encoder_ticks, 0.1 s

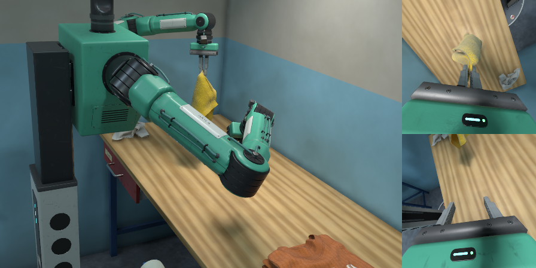R joints 46 60 -57 120 96 -60 -28, 475 -161 1064, 2 68 -73, 97 -20 -17, 71. L joints 92 52 -80 107 99 -96 -74, 554 243 1219, -2 -11 -99, -76 64 -6, 7. Torso joints 783. Base. Camera -349 -1418 1696, 45 81 -37, 89 -46 6
2566,2730,1397,3416,3135,1368,1731,71,3099,2640,1138,3264,3178,953,1204,7,783,0,0,2048

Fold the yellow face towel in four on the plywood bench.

2544,2734,1416,3404,3179,1396,1662,71,3097,2610,1141,3266,3175,942,1130,5,783,0,0,2048
